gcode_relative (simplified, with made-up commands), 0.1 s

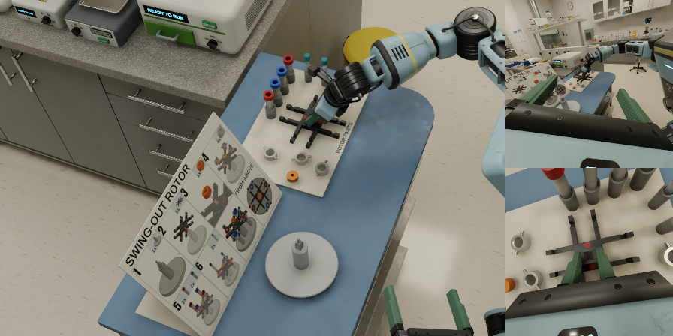R 558 -549 938, 46 -25 -85, -48 -88 0, 28. L 425 116 1226, 6 -100 -7, -93 -3 -37, 110. Base. Camera 616 591 2296, 7 -59 -81, -99 4 -11

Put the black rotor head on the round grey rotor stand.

T1 G91 G1 X-0.1 Y0.5 Z4.0 A0.0 B0.0 C0.0 S19.3
